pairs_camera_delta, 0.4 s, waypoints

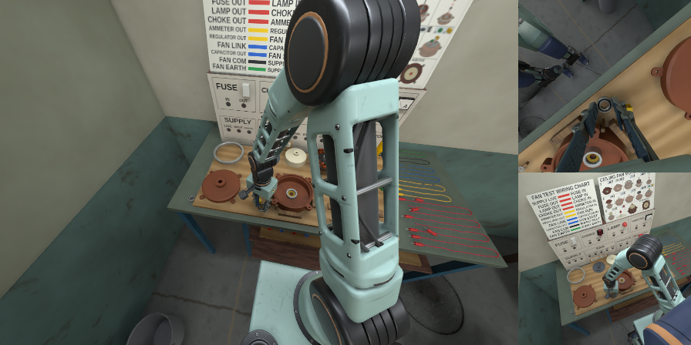R 10 137 725, 0 63 78, -83 -43 36, 33. Base. Camera 722, 0 -63 -78

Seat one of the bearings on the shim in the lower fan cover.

position x=+48 y=-57 z=-23 rotation rx=+0.2 ry=-6.1 rz=-7.7 grip=-5 | base forward=+0 left=+0 turn_left=+0.0
